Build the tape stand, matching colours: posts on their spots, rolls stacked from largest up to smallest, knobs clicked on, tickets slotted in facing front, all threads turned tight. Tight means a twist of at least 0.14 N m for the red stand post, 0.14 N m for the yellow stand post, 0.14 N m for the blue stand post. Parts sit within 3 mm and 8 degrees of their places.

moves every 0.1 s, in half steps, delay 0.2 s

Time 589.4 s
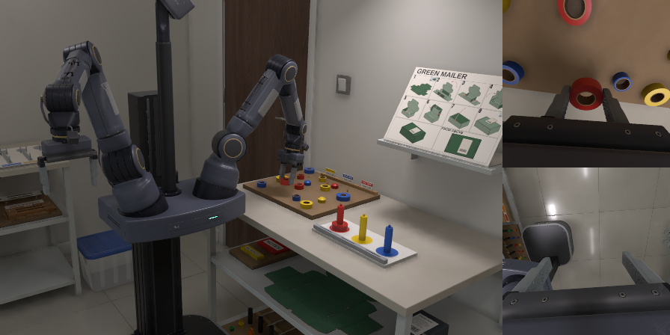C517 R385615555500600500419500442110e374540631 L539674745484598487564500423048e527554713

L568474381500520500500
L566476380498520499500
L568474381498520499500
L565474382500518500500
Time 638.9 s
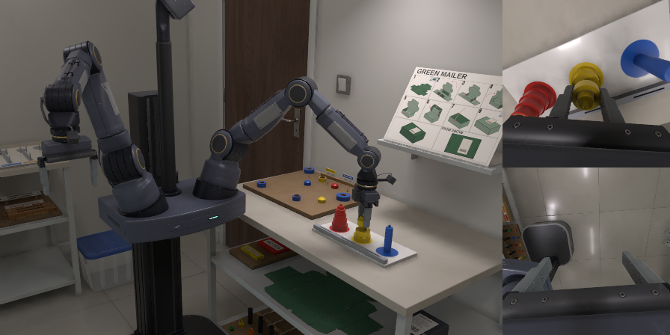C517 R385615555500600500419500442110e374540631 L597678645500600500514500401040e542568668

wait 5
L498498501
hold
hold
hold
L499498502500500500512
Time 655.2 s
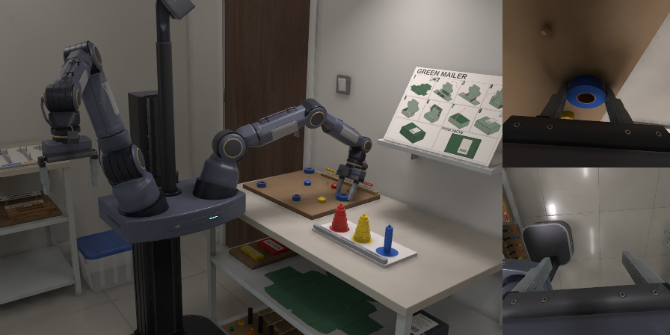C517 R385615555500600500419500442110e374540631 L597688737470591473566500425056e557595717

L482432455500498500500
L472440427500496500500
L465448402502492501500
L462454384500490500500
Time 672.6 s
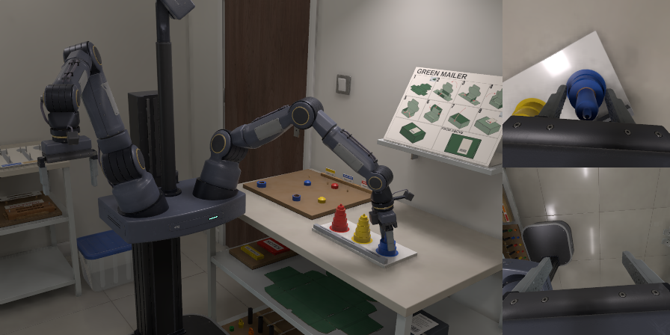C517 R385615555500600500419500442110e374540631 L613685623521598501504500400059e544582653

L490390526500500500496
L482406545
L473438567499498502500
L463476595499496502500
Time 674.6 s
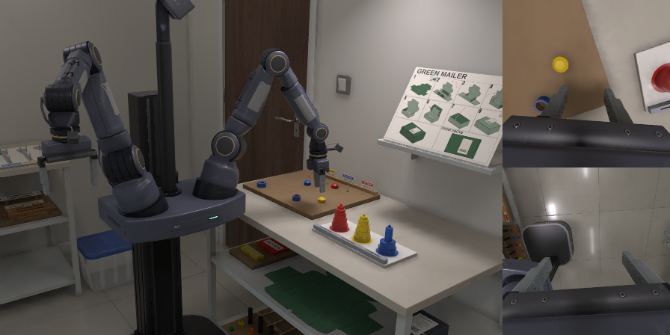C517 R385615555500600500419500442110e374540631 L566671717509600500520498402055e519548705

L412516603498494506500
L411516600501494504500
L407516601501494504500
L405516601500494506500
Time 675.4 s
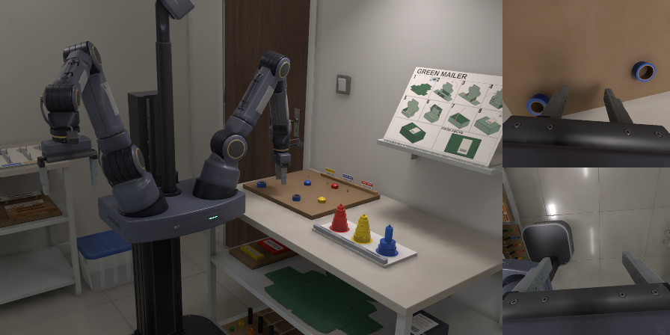C517 R385615555500600500419500442110e374540631 L531677759502600500529499404055e521553719

L443510556
L470506529
L488500511
L498498499
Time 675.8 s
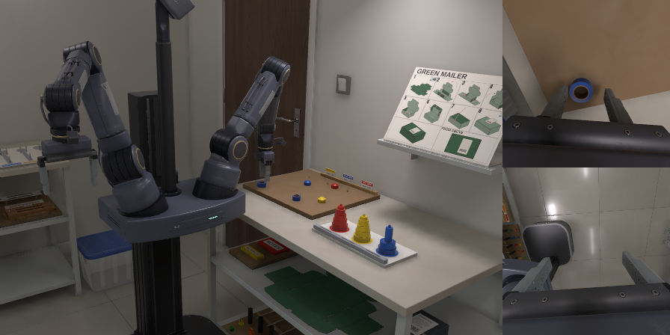C517 R385615555500600500419500442110e374540631 L515680775500600499531499405055e523559730

hold
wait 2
L501500498
L501500496
hold
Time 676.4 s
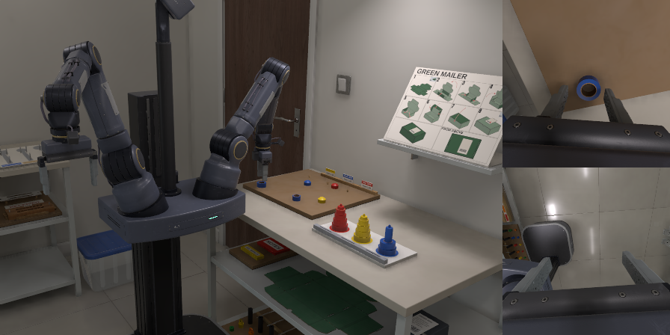C517 R385615555500600500419500442110e374540631 L514680777500600500531500405055e523559731

hold
hold
L495518494
L494534492
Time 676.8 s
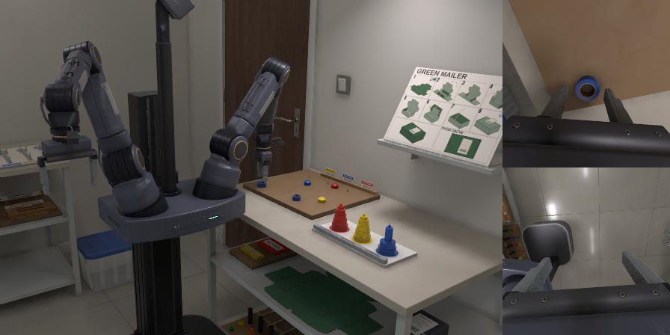C517 R385615555500600500419500442110e374540631 L514680776500600500531500405055e523559730

L494540492
L499534498500500500478
L500520500
L500506500
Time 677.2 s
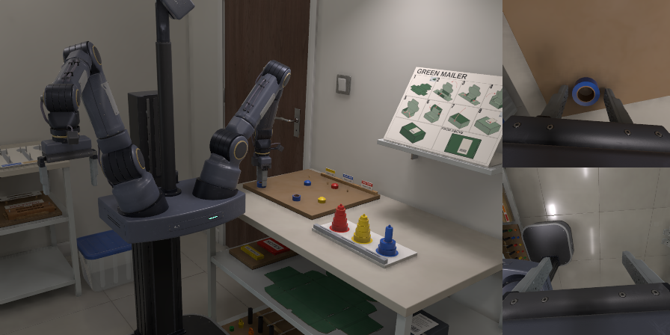C517 R385615555500600500419500442110e374540631 L513687775500600500531500405055e524562734

hold
hold
hold
L501494498
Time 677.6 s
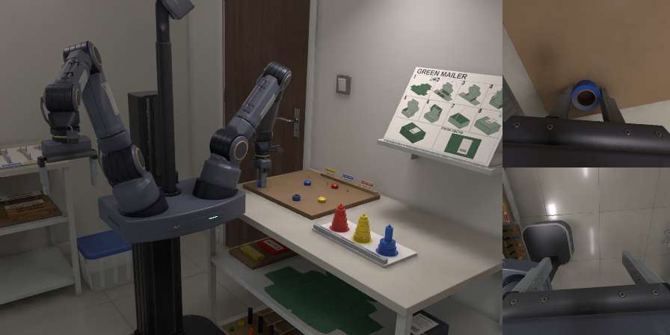C517 R385615555500600500419500442110e374540631 L513689775500600500531500405040e524564735

L504470495
L512446487500500500490
L533442466
L555452444500502500500
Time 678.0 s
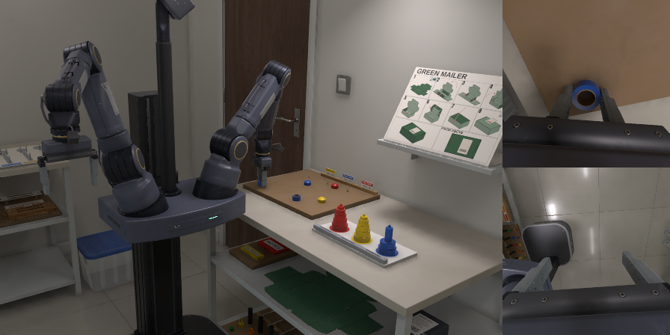C517 R385615555500600500419500442110e374540631 L514683774500600500531500405040e523560731

L575468425500504500500
L589478412500508500500
L596484404500510500500
L596486404500510500500
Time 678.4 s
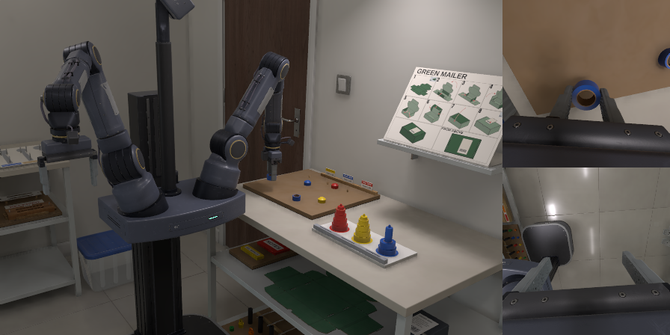C517 R385615555500600500419500442110e374540631 L526676762500600500529500404040e521553721

L590486402498510499500
L591486400498510499500
L590484398500510500500
L588484397500510500500
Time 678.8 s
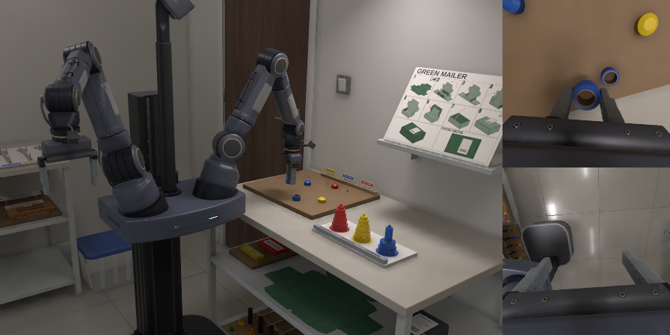C517 R385615555500600500419500442110e374540631 L545673742500600500522500402040e519549712

L586484397499510498500
L582486395499510498500
L579486390500510500500
L576486387500510500500
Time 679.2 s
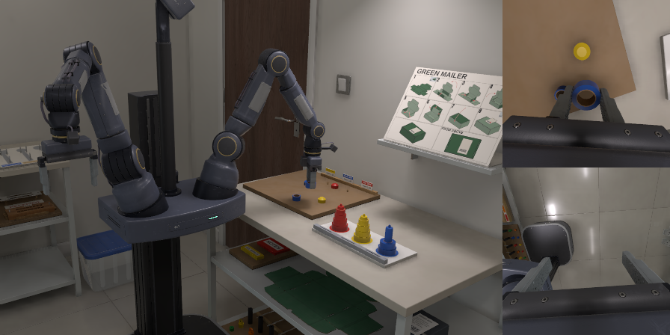C517 R385615555500600500419500442110e374540631 L563670721500600500514500401040e520548706

L574486387498512499500
L570486387498512499500
L568484387500510500500
L564484386501510498500
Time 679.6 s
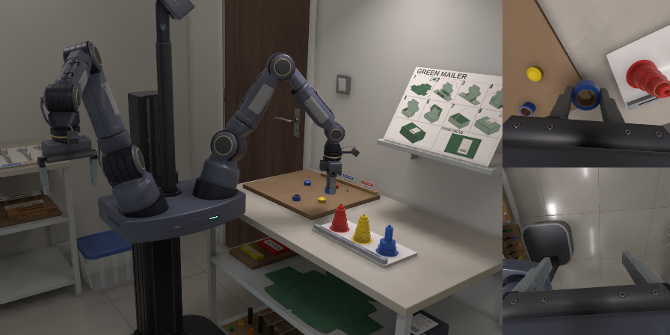C517 R385615555500600500419500442110e374540631 L578668697500600500506500400040e525550699

L561484381499510498500
L559486380498510499500
L555486381500510500500
L556488379500512500500
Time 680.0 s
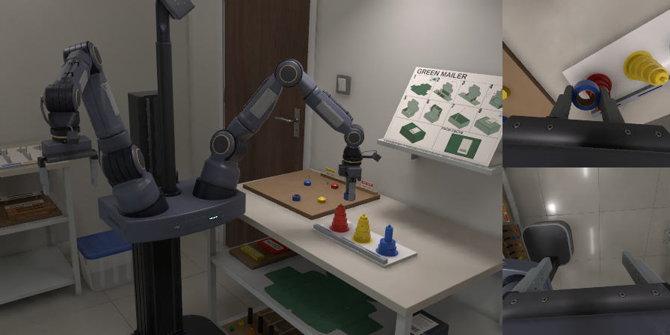C517 R385615555500600500419500442110e374540631 L591665673500600500499500400040e532555688

L552492378498512499500
L550496377498510499500
L549502379499508498500
L546506382499508498500
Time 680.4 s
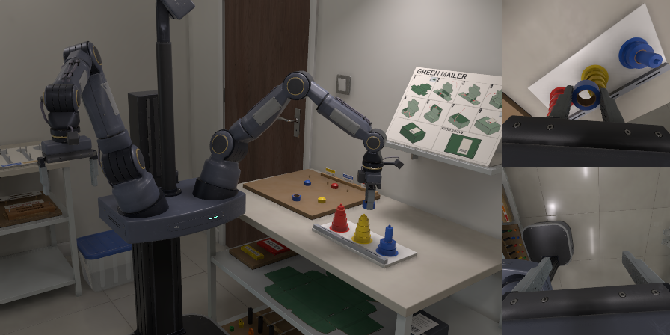C517 R385615555500600500419500442110e374540631 L602663648499600500491500400040e540563675

L537508405
L528506429
L515502465
L505500489
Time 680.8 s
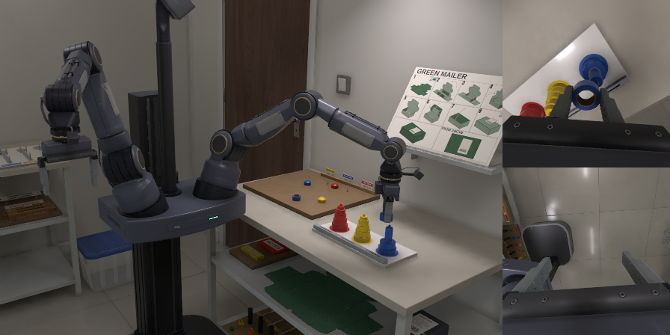C517 R385615555500600500419500442110e374540631 L611664625500600500487500401040e546577662

L499498502500500500500
hold
hold
hold
hold
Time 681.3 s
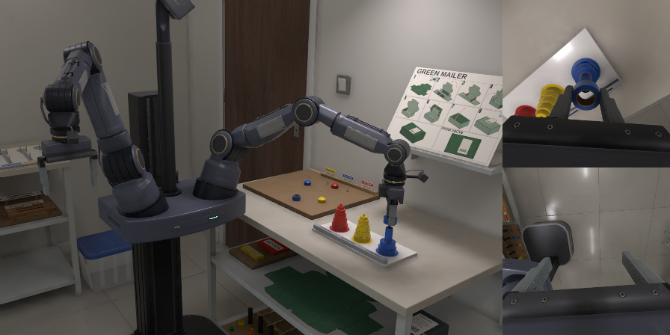C517 R385615555500600500419500442110e374540631 L612665622500600500487500401040e547582659

hold
L499496504
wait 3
L498510501
L498522501
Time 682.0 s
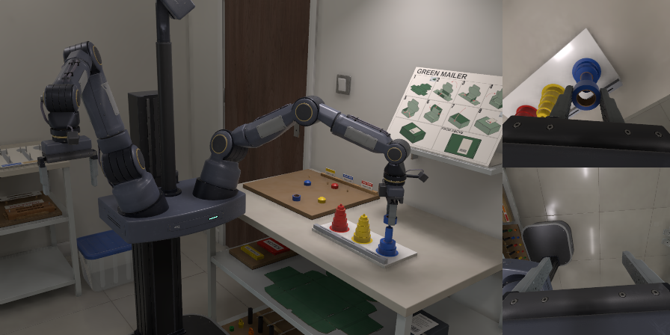C517 R385615555500600500419500442110e374540631 L612665623500600500487500401040e547582659

L498530501
L498530499
L498538499
L498548501
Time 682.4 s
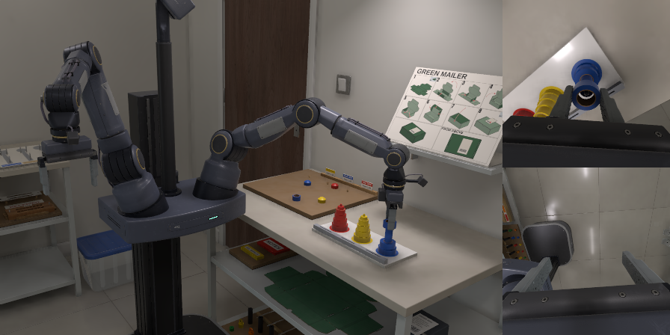C517 R385615555500600500419500442110e374540631 L612670623500600500487500401040e548584658

L498550501
L499542502
L499524502
hold
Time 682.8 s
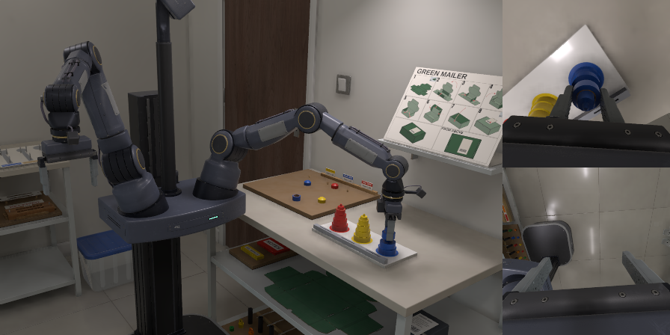C517 R385615555500600500419500442110e374540631 L612679623500600500487500401040e549587657

hold
L498498501500500500512
hold
hold
hold
